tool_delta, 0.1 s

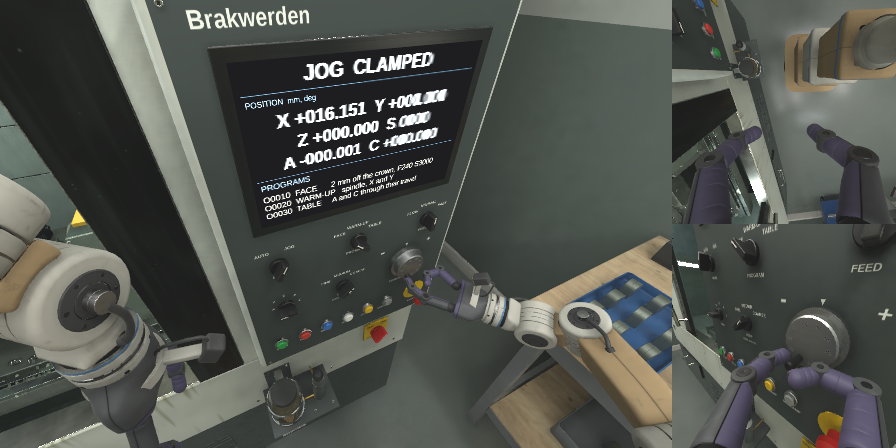R 163 506 407, -89 5 46, 46 0 89, 0, tips 0 -1 147, 0 11 108. L -191 396 122, 0 100 0, 27 0 -96, 52, tips 0 35 146, 0 -34 147. Base. Head -15 40. Camera 1627, 0 64 77, 100 0 0

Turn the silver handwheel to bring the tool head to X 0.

R492515489500499500500t500500499i500501501 L500500500t500500500i500499500 B500500500
